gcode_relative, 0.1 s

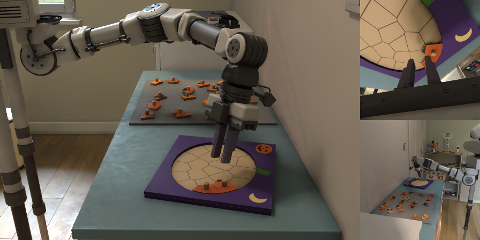R 610 -506 852, -25 -10 -96, 36 -93 0, 22. Base. Camera 342 -1174 1229, 24 89 -38, 96 -26 -1

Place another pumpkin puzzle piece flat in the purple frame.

G91 G1 X2.1 Y23.7 Z2.7 A-0.1 B-0.6 C-4.0 S31.6
